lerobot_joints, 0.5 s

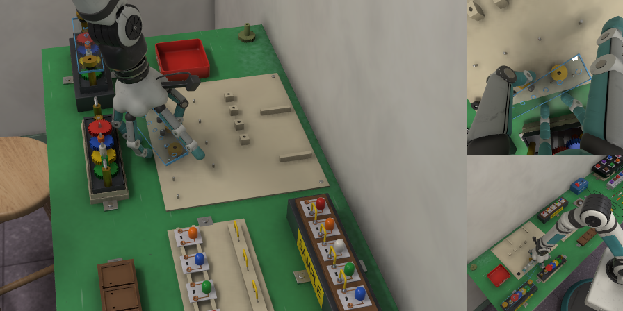R joints -8 29 127 -23 13 -147, 516 41 19, 21 -6 -98, -98 6 -21, 61, tips 0 -39 147, 112 -36 130, 23 31 147, -23 31 147, -111 -36 131. Torso joints 668. Base. Camera 64 -922 904, 41 63 -66, 85 -53 1
{"j1.pos": -7.9, "j2.pos": 29.4, "j3.pos": 126.8, "j4.pos": -22.6, "j5.pos": 13.4, "j6.pos": -147.1, "grip.pos": 39, "thumb_x.pos": 0.0, "thumb_y.pos": -38.5, "thumb_z.pos": 146.7, "index_x.pos": 111.9, "index_y.pos": -36.4, "index_z.pos": 130.1, "middle_x.pos": 22.9, "middle_y.pos": 31.3, "middle_z.pos": 147.0, "ring_x.pos": -22.9, "ring_y.pos": 31.2, "ring_z.pos": 146.5, "little_x.pos": -110.6, "little_y.pos": -35.8, "little_z.pos": 131.3, "t1.pos": 667.9, "forward.pos": 0.0, "left.pos": 0.0, "turn_left.pos": 0.0}

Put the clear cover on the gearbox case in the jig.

{"j1.pos": -7.9, "j2.pos": 29.4, "j3.pos": 126.8, "j4.pos": -22.8, "j5.pos": 13.3, "j6.pos": -146.9, "grip.pos": 29, "thumb_x.pos": 0.0, "thumb_y.pos": -30.4, "thumb_z.pos": 146.7, "index_x.pos": 111.9, "index_y.pos": -36.2, "index_z.pos": 130.2, "middle_x.pos": 16.7, "middle_y.pos": 23.4, "middle_z.pos": 147.0, "ring_x.pos": -18.5, "ring_y.pos": 25.2, "ring_z.pos": 146.5, "little_x.pos": -112.6, "little_y.pos": -36.8, "little_z.pos": 129.3, "t1.pos": 667.9, "forward.pos": 0.0, "left.pos": 0.0, "turn_left.pos": 0.0}
